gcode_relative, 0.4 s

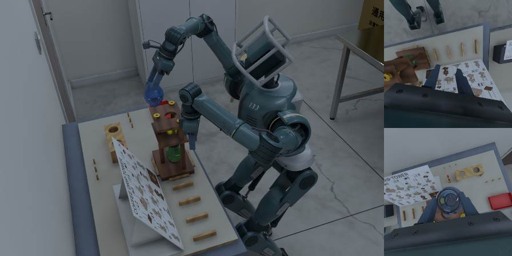R 494 -96 438, 51 -1 -86, -2 -100 0, 53. L 421 190 332, 0 0 -100, 41 91 0, 38. Base. Camera 717 1250 1252, -21 -76 -61, -95 30 -5

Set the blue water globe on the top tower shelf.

T1 G91 G1 X-46.9 Y34.0 Z-15.4 A0.0 B0.0 C0.0 S48.1
